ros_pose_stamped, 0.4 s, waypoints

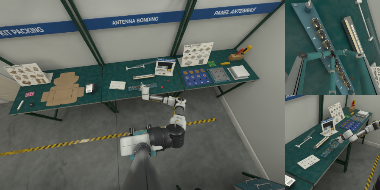R 669 -99 45, 62 6 -78, 47 -83 31, 14, tips 0 -13 199, 12 6 199, -12 7 199. Base. Camera 39 -16 1160, 41 -6 -91, -16 -99 0
pose: {position: {x: 0.6693, y: -0.0992, z: 0.0447}, orientation: {x: 0.899, y: 0.287, z: 0.323, w: 0.070}}
gripper: {position: 0.0142}
thumb: {thumb_x: 0.0000, thumb_y: -0.0134, thumb_z: 0.1991}
index: {index_x: 0.0119, index_y: 0.0065, index_z: 0.1991}
middle: {middle_x: -0.0117, middle_y: 0.0069, middle_z: 0.1993}
base: {forward: 0.0000, left: 0.0000, turn_left: 0.000}

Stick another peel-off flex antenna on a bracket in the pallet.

pose: {position: {x: 0.6694, y: -0.0996, z: 0.0337}, orientation: {x: 0.899, y: 0.287, z: 0.323, w: 0.070}}
thumb: {thumb_x: 0.0000, thumb_y: -0.0136, thumb_z: 0.1992}
index: {index_x: 0.0113, index_y: 0.0065, index_z: 0.1990}
middle: {middle_x: -0.0116, middle_y: 0.0067, middle_z: 0.1993}
base: {forward: 0.0001, left: 0.0000, turn_left: 0.000}
